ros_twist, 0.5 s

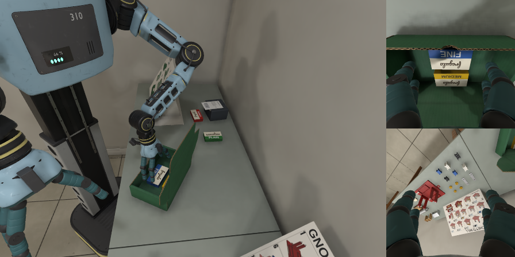R 438 -269 1170, 38 0 -93, 0 100 0, 112, tips 19 -66 131, 19 66 131, -19 66 131, -19 -66 131. L 336 77 879, 22 4 -97, -19 98 -1, 112, tips 19 66 131, 19 -66 131, -19 -67 132, -19 66 131. Base. Camera 684 -289 1524, -36 66 -66, 84 54 8

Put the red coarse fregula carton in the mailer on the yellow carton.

right_twist: {linear: {x: 0.000, y: 0.001, z: 0.000}, angular: {x: 0.00, y: 0.00, z: 0.00}}
right_gripper: {position: 0.112}
right_thumb: {thumb_x: 0.000, thumb_y: 0.000, thumb_z: 0.000}
right_index: {index_x: 0.000, index_y: 0.000, index_z: 0.000}
right_middle: {middle_x: 0.000, middle_y: 0.000, middle_z: 0.000}
right_ring: {ring_x: 0.000, ring_y: 0.000, ring_z: 0.000}
left_twist: {linear: {x: -0.021, y: 0.209, z: 0.094}, angular: {x: -0.01, y: 0.04, z: 0.37}}
left_gripper: {position: 0.112}
left_thumb: {thumb_x: 0.000, thumb_y: 0.000, thumb_z: 0.000}
left_index: {index_x: 0.000, index_y: 0.000, index_z: 0.000}
left_middle: {middle_x: 0.000, middle_y: 0.000, middle_z: 0.000}
left_ring: {ring_x: 0.000, ring_y: 0.000, ring_z: 0.000}
cmd_vel: {linear: {x: 0.000, y: 0.000}, angular: {z: 0.000}}
